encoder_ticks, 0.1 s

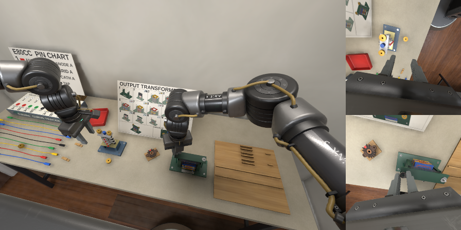R joints 86 -12 -111 80 -70 0 -22, 454 66 126, 0 0 -100, 41 -91 0, 17. L joints 109 65 -124 122 -72 -1 54, 400 430 216, 0 0 -100, -100 0 0, 43. Torso joints 844. Base. Camera 127 17 738, 65 13 -74, 20 -98 0
3028,1911,785,2954,1257,2047,1802,17,3293,2790,642,3433,1226,2034,2661,43,844,0,0,2048

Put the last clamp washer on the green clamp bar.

3024,1911,782,2951,1259,2045,1800,10,3293,2789,642,3433,1226,2034,2662,43,844,0,0,2048
